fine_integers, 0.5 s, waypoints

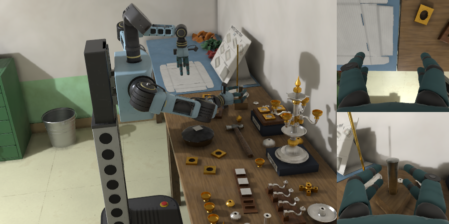R 586 205 87, 87 50 0, 50 -87 0, 45, tips 18 -31 131, 19 31 131, -19 31 131, -19 -30 131. L 331 479 145, 0 0 -100, 0 -100 0, 112, tips 19 66 131, 19 -66 131, -19 -66 131, -19 66 131. Base. Camera 30 -1684 967, 8 89 -45, 99 -12 -6
58628,20523,8718,-19268,-5184,-19261,4501,1846,-3070,13127,1857,3050,13081,-1857,3056,13121,-1857,-3043,13109,33069,47907,14515,31404,-6,-35,11170,1857,6612,13103,1857,-6615,13100,-1857,-6615,13100,-1857,6616,13100,0,0,0

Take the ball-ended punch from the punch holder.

58645,20505,8710,-19278,-5185,-19260,2795,1846,-2076,13133,1857,2213,13087,-1857,2214,13127,-1857,-2200,13115,33075,47901,14512,31410,-7,-19,11170,1857,6612,13103,1857,-6616,13100,-1857,-6616,13100,-1857,6616,13100,-13,-10,0
